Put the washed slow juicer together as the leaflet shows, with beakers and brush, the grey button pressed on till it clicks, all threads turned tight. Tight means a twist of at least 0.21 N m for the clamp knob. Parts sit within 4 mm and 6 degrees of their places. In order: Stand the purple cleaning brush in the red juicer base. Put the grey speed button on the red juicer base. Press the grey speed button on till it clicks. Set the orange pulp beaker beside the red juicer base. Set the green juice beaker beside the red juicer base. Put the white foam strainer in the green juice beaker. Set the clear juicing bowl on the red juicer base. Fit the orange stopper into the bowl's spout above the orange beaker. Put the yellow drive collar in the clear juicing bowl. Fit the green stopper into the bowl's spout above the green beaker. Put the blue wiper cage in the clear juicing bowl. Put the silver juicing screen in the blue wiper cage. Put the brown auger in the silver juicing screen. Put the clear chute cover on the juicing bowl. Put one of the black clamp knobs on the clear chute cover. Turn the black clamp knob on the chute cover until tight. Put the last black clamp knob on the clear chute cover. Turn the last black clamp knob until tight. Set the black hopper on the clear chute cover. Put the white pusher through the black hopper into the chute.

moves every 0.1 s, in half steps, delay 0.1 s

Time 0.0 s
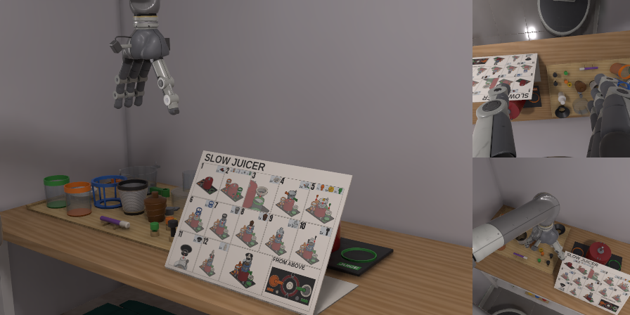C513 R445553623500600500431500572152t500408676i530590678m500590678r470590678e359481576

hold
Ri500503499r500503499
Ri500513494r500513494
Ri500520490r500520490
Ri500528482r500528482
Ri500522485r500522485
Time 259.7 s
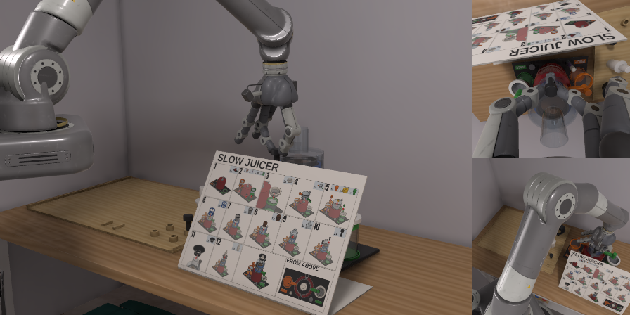C513 R522580620503600505457497590020t500477675i530609670m500520678r470613667e441454601

R498498500501582504500r500495503
R500498500502538502500i500502499r500493504
hold
R498498500500500500500r500493504
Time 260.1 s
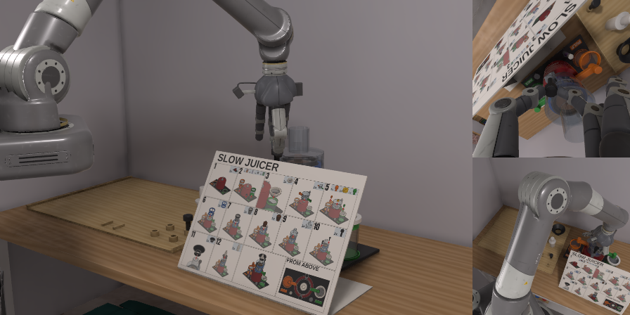C513 R522580620503600505493495600020t500477675i530608670m500521678r470605672e440455604

Rt500512496i500499501r500494503
Rr500494503
R498498500500496500500t500506498m500490496r500499500
R498498500500492500500t500501500m500499500r500504498
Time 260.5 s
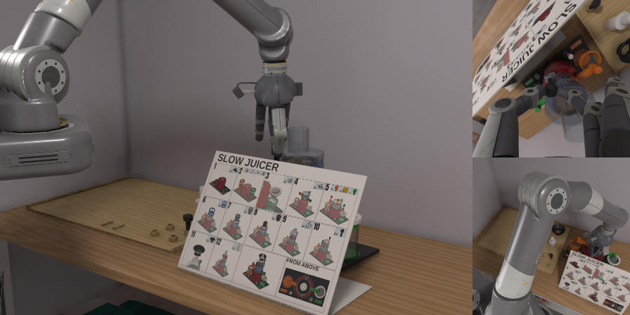C513 R522580620503600504492496600020t500477675i530608671m500521678r470599674e439455604

R498498500500472498500t500498500m500501500
R498498500498442498500t500497500m500502500e506494483
R500500500498422498500t500497500m500503500
R502500500499418496500
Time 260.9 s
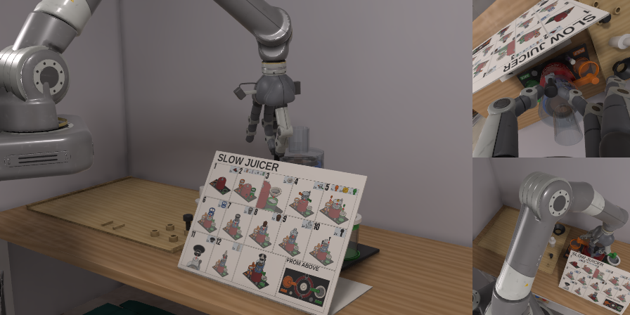C513 R522580620502600504455497589026t500474675i530608670m500523678r470604672e441454600

R502500500499418496500e509492475
R500500500497416495500i500503498m500502500r500504498
R500500500498436498500t500499500i500510493r500512492
R500500500500470500500i500513490m500502500r500514490
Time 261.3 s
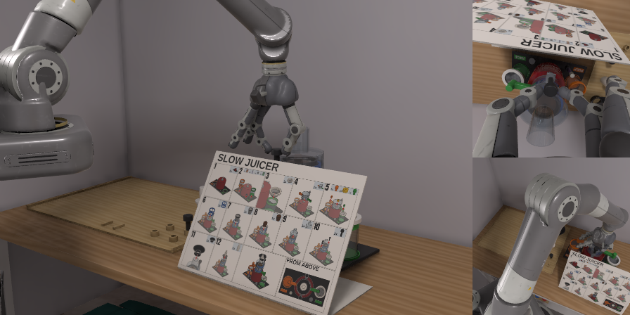C513 R522580620503600505413500549029t500472676i530611668m500525678r470608670e443453595

Rt500499500r500513491
Ri500509492r500510492
Ri500505496r500507494
R500498498t500504500i500506495m500495500r500505496
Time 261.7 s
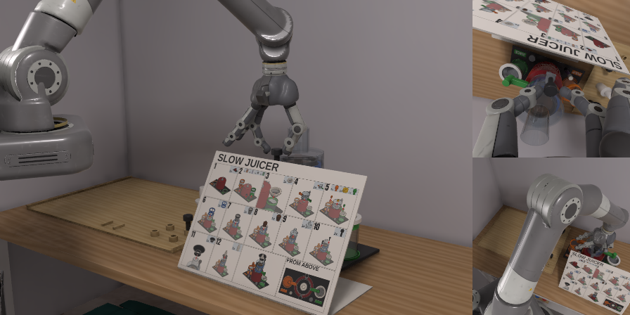C513 R522580620502600505412500547031t500472676i530619662m500527678r470622659e443453595

R500498498500502500500
R500500498500504500500t500504500m500495500
R500500500500508500500t500504500i500502498m500495500
R500500500500516500500t500502499m500495498
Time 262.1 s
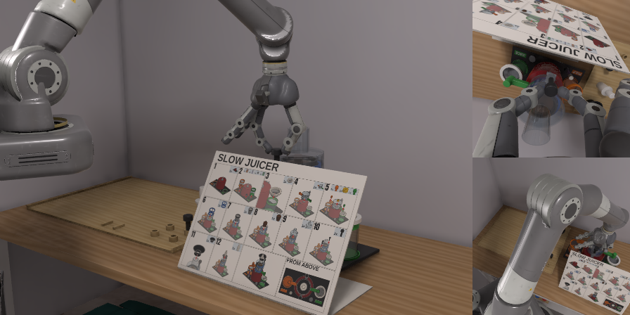C513 R522580620503600505413500549023t500475676i530623658m500522678r470625657e443453595

R500500500500530500500t500507498i500498502m500488496r500496503
R498500500502554502500t500511496i500495505m500481492r500492506
R500500500503582505500t500512496i500491507m500480492r500493506e487508530
R500500500503600505500t500513495i500491507m500480492r500492506
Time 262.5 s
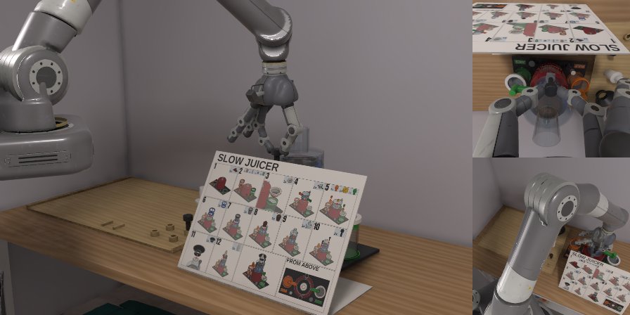C513 R522580620503600505440498580020t500476675i530617663m500520678r470619662e442454599

R498498500503604505500t500513496i500492506r500492506
R498498500501580504500i500492505r500492506
R500498500502538502500i500493504r500492505
Ri500494504r500492505
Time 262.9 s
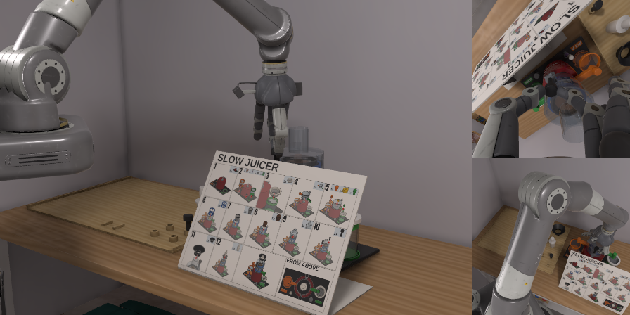C513 R522580620503600505493495600020t500477675i530606671m500521678r470608669e439455604

Ri500493504r500492505
Rr500492505
R498500500500496500500t500506498i500498501m500489496r500498501
R498500500500492500500t500499500i500504497m500499500r500504497
